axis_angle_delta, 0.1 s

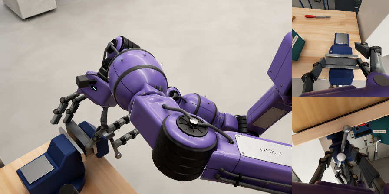R 656 -81 976, 70 71 0, -61 61 50, 43. L 730 3 1078, 50 49 -72, 81 -55 19, 99. Camera 505 522 1700, 5 -73 -68, -100 -7 0

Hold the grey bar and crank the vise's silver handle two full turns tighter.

right position: 0.1 0.0 0.0; rotation: -0.64 -0.42 0.64 0.2
left position: 0.0 0.0 -0.1; rotation: 0.39 0.89 0.24 0.3; gripper: 8.7
